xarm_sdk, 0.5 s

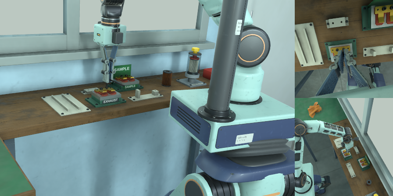R 421 244 89, 1 0 -100, 35 -94 1, 4. Camera -705 610 454, 85 -40 -35, -39 -92 8
arm.set_servo_cartesian([421.3, 244.1, 88.9, 179.6, -0.6, 20.6])
arm.set_gripper_position(24)

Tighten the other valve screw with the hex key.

arm.set_servo_cartesian([422.8, 241.5, 96.1, 179.9, 0.0, 62.8])
arm.set_gripper_position(0)
